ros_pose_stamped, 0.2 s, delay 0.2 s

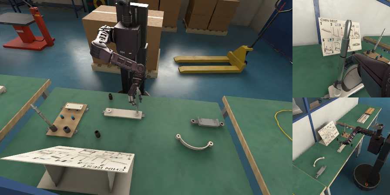R 534 181 134, 35 42 -84, 78 -63 1, 28, tips 12 18 104, 20 60 105, 5 59 105, -8 33 56, -18 33 50. Base. Camera 1042 284 741, -68 -7 -73, -16 98 6
pose: {position: {x: 0.5337, y: 0.1811, z: 0.1342}, orientation: {x: -0.865, y: -0.413, z: -0.260, w: 0.119}}
gripper: {position: 0.0282}
thumb: {thumb_x: 0.0122, thumb_y: 0.0185, thumb_z: 0.1045}
index: {index_x: 0.0199, index_y: 0.0595, index_z: 0.1048}
middle: {middle_x: 0.0051, middle_y: 0.0591, middle_z: 0.1049}
ring: {ring_x: -0.0083, ring_y: 0.0335, ring_z: 0.0559}
little: {little_x: -0.0182, little_y: 0.0330, little_z: 0.0503}
base: {forward: 0.0000, left: 0.0000, turn_left: 0.000}

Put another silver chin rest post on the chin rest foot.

pose: {position: {x: 0.5201, y: 0.1588, z: 0.1560}, orientation: {x: -0.863, y: -0.414, z: -0.261, w: 0.122}}
gripper: {position: 0.0156}
thumb: {thumb_x: 0.0132, thumb_y: 0.0260, thumb_z: 0.1030}
index: {index_x: 0.0195, index_y: 0.0575, index_z: 0.1048}
middle: {middle_x: 0.0052, middle_y: 0.0561, middle_z: 0.1044}
ring: {ring_x: -0.0083, ring_y: 0.0335, ring_z: 0.0544}
little: {little_x: -0.0176, little_y: 0.0331, little_z: 0.0493}
base: {forward: -0.0001, left: 0.0002, turn_left: 0.000}
